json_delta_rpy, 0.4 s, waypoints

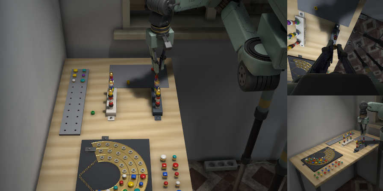R 548 -119 954, -1 1 -100, -96 -29 0, 11. Camera 652 953 1731, -4 -76 -65, -100 3 2

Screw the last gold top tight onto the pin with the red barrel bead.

{"arm": {"position": {"x": 3.0, "y": -13.3, "z": -17.4}, "rotation": {"roll": -0.4, "pitch": -0.2, "yaw": 10.5}, "grip": 0.00}}
